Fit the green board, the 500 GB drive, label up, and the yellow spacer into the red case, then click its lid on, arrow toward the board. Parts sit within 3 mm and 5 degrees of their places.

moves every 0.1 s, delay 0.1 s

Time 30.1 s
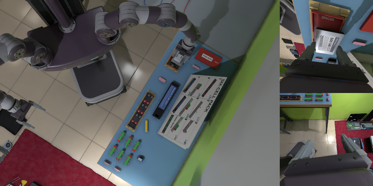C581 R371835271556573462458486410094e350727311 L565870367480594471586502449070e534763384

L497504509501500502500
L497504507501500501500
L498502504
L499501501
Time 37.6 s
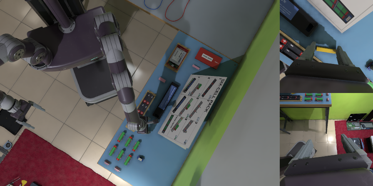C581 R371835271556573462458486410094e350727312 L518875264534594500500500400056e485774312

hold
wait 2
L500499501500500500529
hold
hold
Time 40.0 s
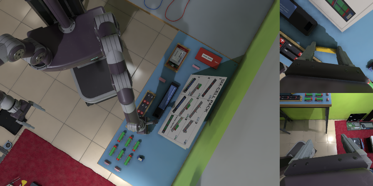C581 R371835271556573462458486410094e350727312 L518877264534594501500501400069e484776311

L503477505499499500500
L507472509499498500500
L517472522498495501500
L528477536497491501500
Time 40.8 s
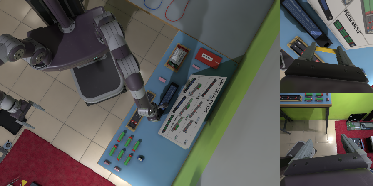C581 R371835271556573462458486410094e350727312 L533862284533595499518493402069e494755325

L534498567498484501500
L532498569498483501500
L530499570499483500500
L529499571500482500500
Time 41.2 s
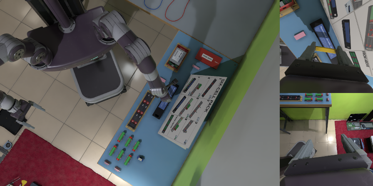C581 R371835271556573462458486410094e350727312 L547861313531595502540489409069e504749340

L528499571501482500500
L527500571502482501500
L526500572503481501500
L525501572504481501500
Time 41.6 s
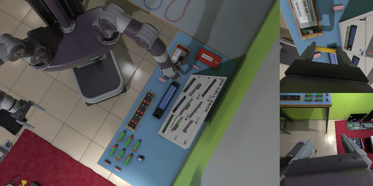C581 R371835271556573462458486410094e350727311 L558861342528596509562489423069e512747355

L523505571506481501500
L520510566507483502500
L516513553507486502500
L511514536506490501500
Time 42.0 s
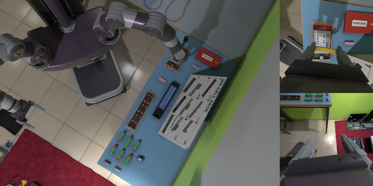C581 R371835271556573462458486410094e350727311 L567864372521595522581496441069e522750368

L505512520504495500500
L501509508
L500504502
hold
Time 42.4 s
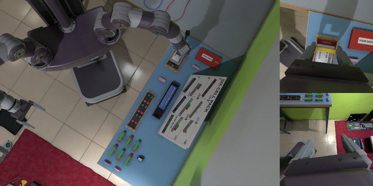C581 R371835271556573462458486410094e350727311 L570869382517594529586500449069e526756372

hold
hold
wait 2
L499500499
hold
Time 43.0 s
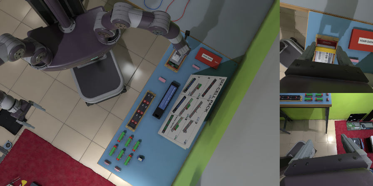C581 R371835271556573462458486410094e350727312 L570869382517594529586500449069e526756371

L499499500
hold
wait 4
L501500502
L502501504
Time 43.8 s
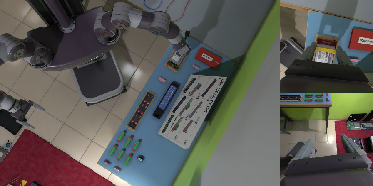C581 R371835271556573462458486410094e350727312 L570869381517594529586500449069e526756371

L503502506
L505503508
L505504509
L504504508
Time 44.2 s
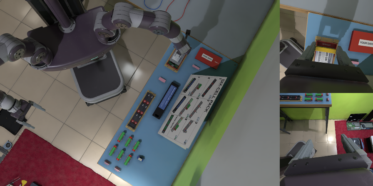C581 R371835271556573462458486410094e350727311 L572871384517594529586500449069e527758373

L503504506
L502504504
L500504502
L499503500
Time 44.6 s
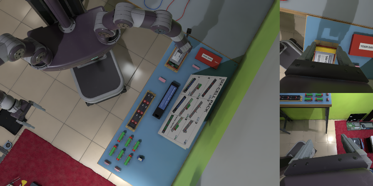C581 R371835271556573462458486410094e350727311 L573873386517594529586500449069e528760374

L499501500
hold
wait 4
L500498500500499500511
hold
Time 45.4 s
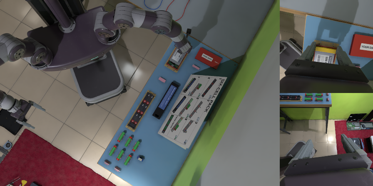C581 R371835271556573462458486410094e350727311 L573874386517594529586500449069e529761374

L499499500500500500500
hold
hold
L500497501
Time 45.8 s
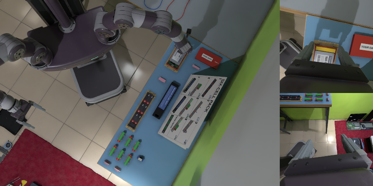C581 R371835271556573462458486410094e350727311 L573874386517594529586500449080e529761374

L499495501
L496494503
L492495506
L488497510
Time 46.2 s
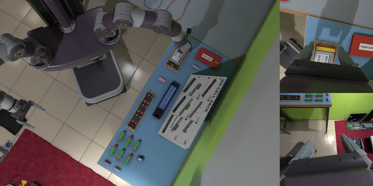C581 R371835271556573462458486410094e350727311 L573872387517594529586500449080e528759375

L487498511
L488500509
L492502507
L496505504
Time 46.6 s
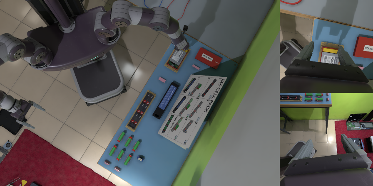C581 R371835271556573462458486410094e350727312 L568872390517594529586500449080e526757377

L499506501
L499505500
L499503500
hold
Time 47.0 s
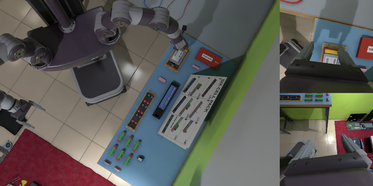C581 R371835271556573462458486410094e350727312 L567874391517594529586500449080e526759377

hold
hold
L499495501500500500503
L500488500
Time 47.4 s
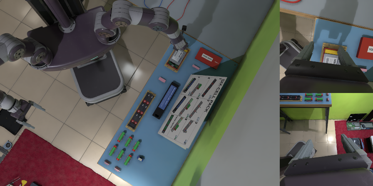C581 R371835271556573462458486410094e350727311 L567874391517594529586500449080e526759377

L502479500499499499500
L506474499498496498500
L515474496494489495500
L525478492490482492505
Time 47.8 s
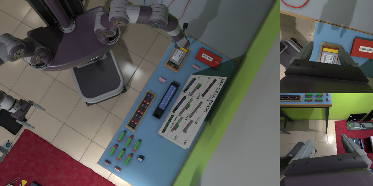C581 R371835271556573462458486410094e350727312 L569865391519594527588496453083e524753378

L534487488486476490500
L539494485483471489506
L539498484482468490500
L538499483482468491500
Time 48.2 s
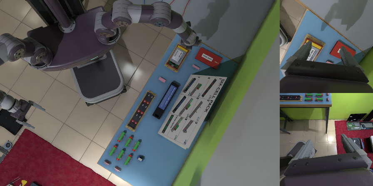C581 R371835271556573462458486410094e350727311 L582861386524596517597478486094e527751379

L536500482482468493500
L534500481482467494500
L532502481481468496500
L531504482480468498500
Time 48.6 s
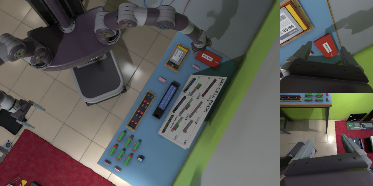C581 R371835271556573462458486410094e350727311 L600861377529596504585473546094e532758379

L528508484479469500500
L523513486480472501500
L517515489484479501500
L510515493489486501500
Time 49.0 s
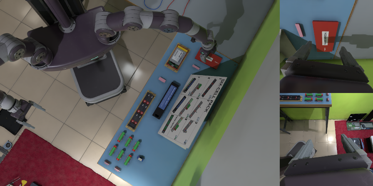C581 R371835271556573462458486410094e350727311 L611865371530595489556492582094e538769380

L504511497494493501500
L501507500498497500500
hold
hold
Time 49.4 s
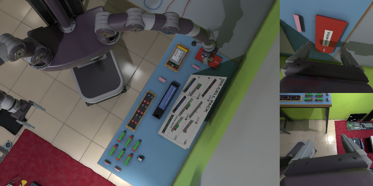C581 R371835271556573462458486410094e350727311 L614870369530594485547499588094e540776380

hold
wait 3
L498498500
hold
hold
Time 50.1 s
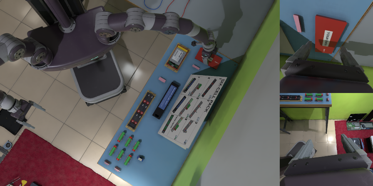C581 R371835271556573462458486410094e350727312 L614870369530594485548499588094e540776380

L499499501
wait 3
L499499500
hold
hold
L500502499499500500500
L501505498
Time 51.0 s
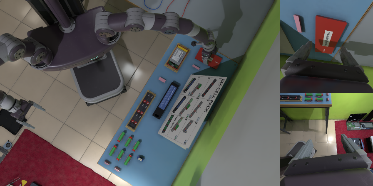C581 R371835271556573462458486410094e350727311 L613870369530594485548499588094e540776380

L502509498499501500500
L502512498499501500500
L501512499
L500511500499500499500
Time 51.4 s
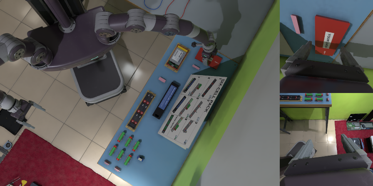C581 R371835271556573462458486410094e350727311 L614873368529594484548500588094e541781380

L499507500
hold
hold
hold
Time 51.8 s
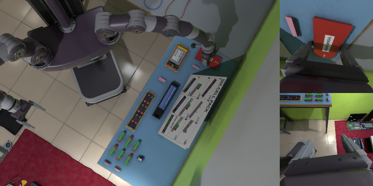C581 R371835271556573462458486410094e350727311 L615877368530594483548501588094e541784381

L499499500500500500472
hold
hold
hold
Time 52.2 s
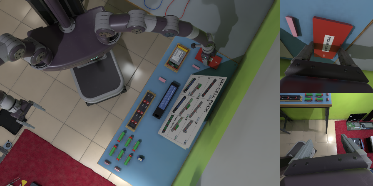C581 R371835271556573462458486410094e350727311 L615877368530594483548501588080e541784380

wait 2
L499493501
L499485501
L498476502501502500500
L496471503502505500500
L490471506504512499500
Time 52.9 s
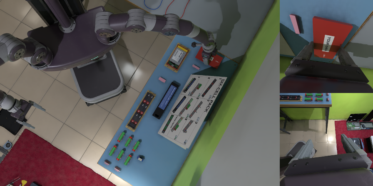C581 R371835271556573462458486410094e350727312 L615872368530594483549500587080e540779381

L484473509505520499500
L477480509506528499500
L470489507507532500500
L465494505506534501500
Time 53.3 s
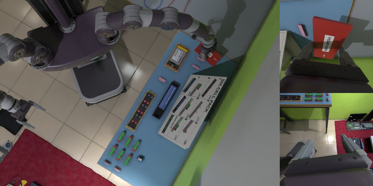C581 R371835271556573462458486410094e350727311 L608862371527594482571493570080e537767383

L462495502504535502500
L459497498502535503500
L457498496501536504500
L456499494500536504500
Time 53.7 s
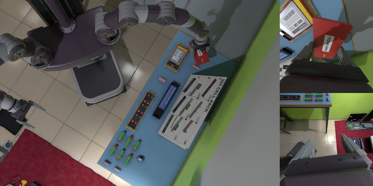C581 R371835271556573462458486410094e350727311 L593860372515596477596491526080e533759385

L454501493498536505500
L454507491496535506500
L457512490496532506500
L467516491497525505500
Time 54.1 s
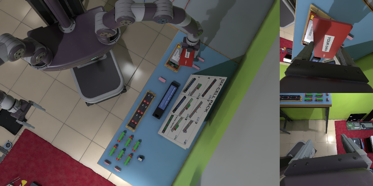C581 R371835271556573462458486410094e350727311 L574861369496596471597496474080e530756385

L477518493497516504500
L488515496498508502500
L495509499499503501500
L498504500
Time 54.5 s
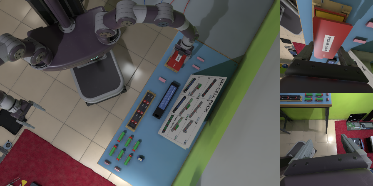C581 R371835271556573462458486410094e350727312 L564868365483594470587500450080e531761383

hold
hold
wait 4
L499500502
L499502504
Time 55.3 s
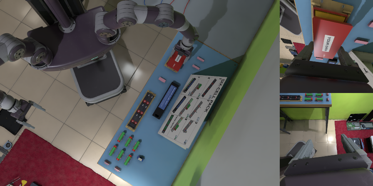C581 R371835271556573462458486410094e350727311 L564869365482594470586500449080e531762383

L499504506
L499505507
L499506507
L499506505
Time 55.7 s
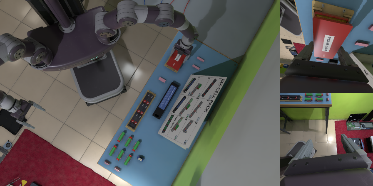C581 R371835271556573462458486410094e350727311 L564871367482594470586500449080e532764385

L499505503
L499505501
L500505501
L500504500
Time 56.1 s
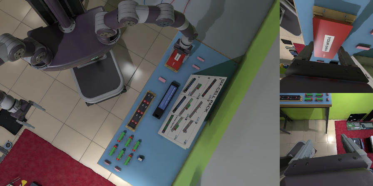C581 R371835271556573462458486410094e350727311 L564874369482594470586500449080e532766385

L499502500500500499500
hold
hold
hold
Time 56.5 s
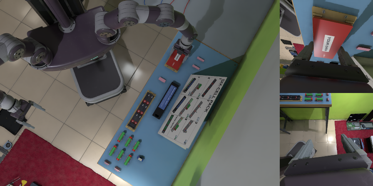C581 R371835271556573462458486410094e350727311 L564875369482594470586500449080e533767386

L499503500
L499504500
L499506500
L499507500
L499508500
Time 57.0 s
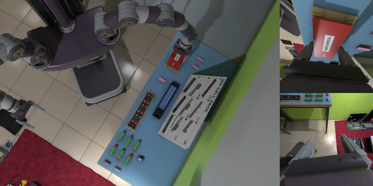C581 R371835271556573462458486410094e350727311 L564875369483594470586499449080e533767386

L499508500
hold
hold
L499506500
L499504500
